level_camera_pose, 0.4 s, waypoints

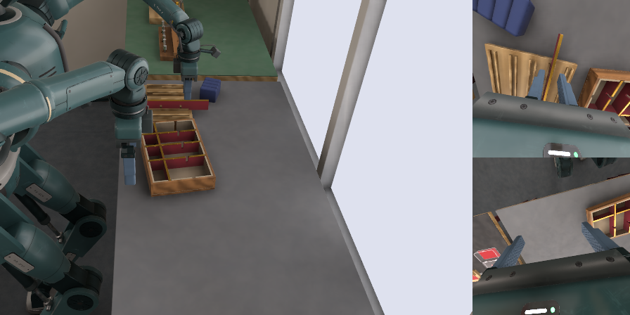R -150 668 793, 0 100 0, -14 0 99, 110. L -70 843 1343, 0 100 0, 15 0 -99, 26. Base. Camera 918, 6 63 78, 99 -10 0
R463667448500600500486500599110 L483711586500600500515500401026 B500500500

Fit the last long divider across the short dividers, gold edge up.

L483720585499600500515500401026
